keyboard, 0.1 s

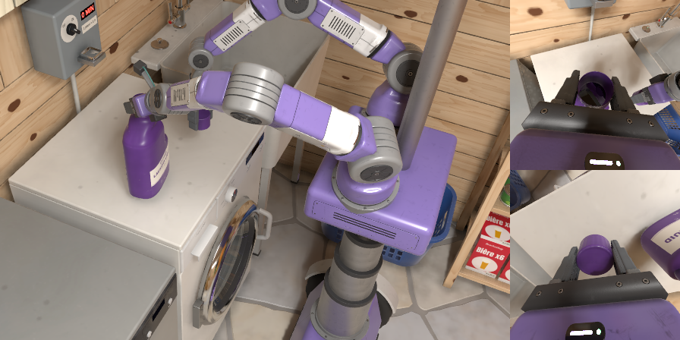R -83 1082 1331, 0 100 0, -56 0 -83, 57. L -228 925 1188, -46 60 66, 82 0 57, 55. Camera 1206, 5 69 72, 100 -7 0

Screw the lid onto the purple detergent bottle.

R> d2 r12 w1 q2 x10 L> d3 r1 w1 e2 x10
